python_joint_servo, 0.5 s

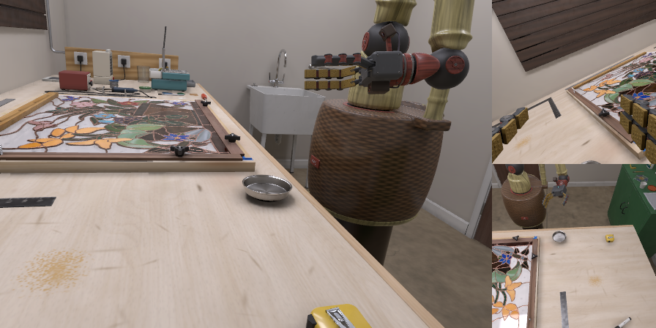R joints -75 8 40 118 -85 85 4, 390 272 1171, 94 -31 -11, -33 -89 -31, 132. Torso joints 324. Camera 700 966 1209, -26 -91 -32, -97 24 9
arm.servo_j([-1.306, 0.144, 0.698, 2.054, -1.491, 1.479, 0.078])
arm.gripper.move(0.132)
torso.move(0.324)

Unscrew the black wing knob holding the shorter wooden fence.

arm.servo_j([-1.229, 0.087, 0.680, 2.035, -1.437, 1.353, 0.177])
arm.gripper.move(0.092)
